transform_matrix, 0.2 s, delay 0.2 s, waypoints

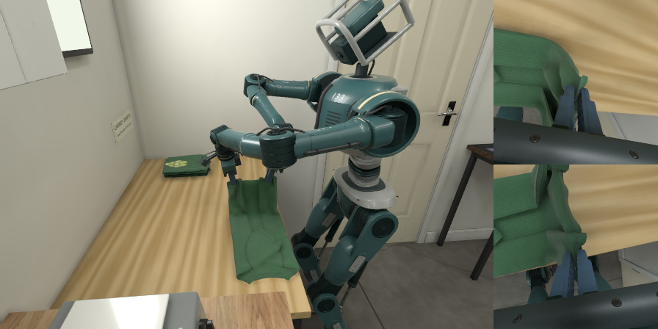R 327 -14 950, 19 -20 -96, 5 -98 21, 7. L 465 -10 949, -16 -22 -96, 7 -98 21, 7. Base. Camera 470 892 1458, -6 -90 -44, -100 7 -2
right matrix: 0.980 0.053 0.190 0.327 0.091 -0.976 -0.199 -0.014 0.175 0.212 -0.961 0.950; gripper: 0.007
left matrix: 0.984 0.075 -0.161 0.465 0.038 -0.975 -0.218 -0.010 -0.174 0.208 -0.963 0.949; gripper: 0.007
base: 0.000 0.000 0.000

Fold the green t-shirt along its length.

right matrix: 0.980 0.053 0.190 0.326 0.091 -0.975 -0.201 -0.013 0.175 0.214 -0.961 0.950; gripper: 0.005
left matrix: 0.984 0.075 -0.161 0.465 0.038 -0.975 -0.220 -0.010 -0.173 0.210 -0.962 0.949; gripper: 0.005
base: -0.001 0.019 0.000
